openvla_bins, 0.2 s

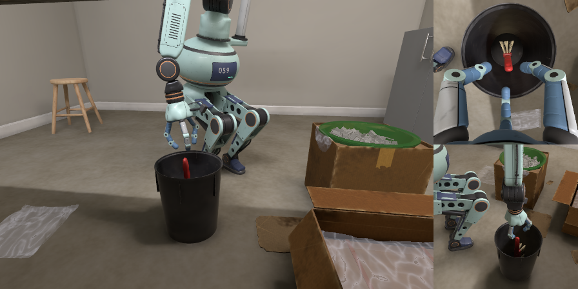R -108 -1 830, 18 94 30, -66 34 -67, 57, tips 0 -37 147, 32 19 146, -32 18 146. Camera 618, -1 -94 -34

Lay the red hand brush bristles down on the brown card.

126 138 129 128 126 127 98 128 131 128 125 126 128 131 126 128
